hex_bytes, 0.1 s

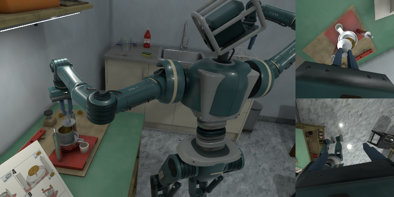R 543 243 1100, 0 100 0, 97 0 25, 110. L -313 499 725, 0 100 0, -82 0 -57, 17. Base. Camera 1533, 4 49 87, 100 -8 0

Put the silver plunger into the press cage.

8008008008008008000007F983E8208067F57BCE9D800800800
